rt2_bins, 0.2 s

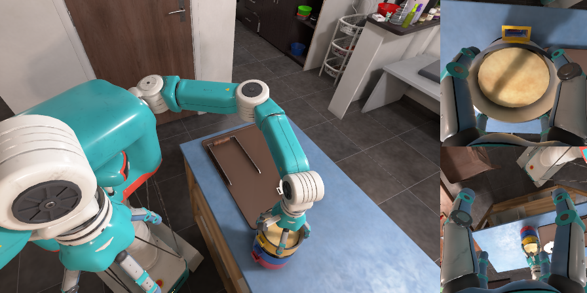R 405 -110 1263, 0 0 -100, 0 100 0, 126, tips 0 -73 123, 72 0 123, 0 72 123, -72 0 123. L 570 218 974, 0 -1 -100, -94 -34 0, 117, tips 0 65 124, 64 0 123, 0 -66 123, -66 0 123. Base. Camera 586 -119 1632, -39 55 -74, 81 59 2

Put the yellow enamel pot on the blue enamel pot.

0 128 128 128 128 128 128 0 128 128 128 128 128 128 128 128 128 128 128 128 129 127 117 128 129 130 48 128 128 128 128 127 128 128 128 128 128 128 128 128 128 128
